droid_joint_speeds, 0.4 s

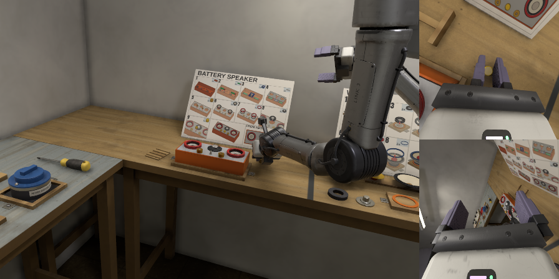R joints -8 11 -23 137 12 -47 -124, 410 -71 362, 83 52 -21, 12 -54 -83, 94. L joints -6 -3 -10 85 22 -34 146, 459 88 33, 67 -37 -64, -48 -88 0, 18. Torso joints 551. Base. Camera -358 844 519, 78 -50 -37, -52 -85 7

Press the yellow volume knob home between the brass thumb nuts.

[0.00, 0.00, 0.00, 0.00, 0.00, 0.00, 0.00, 0.00, -0.08, -0.01, 0.09, 0.52, -0.15, -0.43, 0.17, 0.90, -0.001, 0.000, 0.000, 0.000]
